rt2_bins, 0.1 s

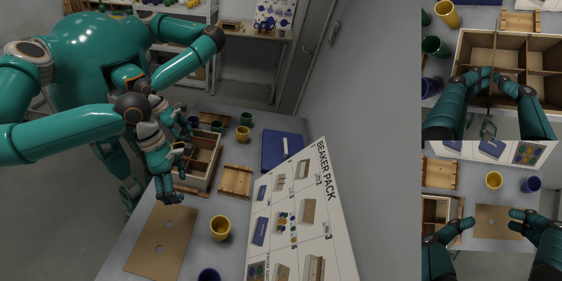R 560 -217 184, 37 9 -93, 47 -88 10, 53, tips 0 -36 133, 12 35 134, -12 35 134. L 395 20 106, 52 26 -82, 38 -92 -5, 0, tips 0 8 145, 12 -7 146, -12 -7 146. Base. Camera 792 -452 645, -39 63 -67, 83 55 3

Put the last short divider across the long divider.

0 128 128 128 128 128 128 148 128 128 128 128 128 128 128 128 128 128 128 120 128 128 128 255 128 128 128 128 128 128 128 128 128 128 128 128
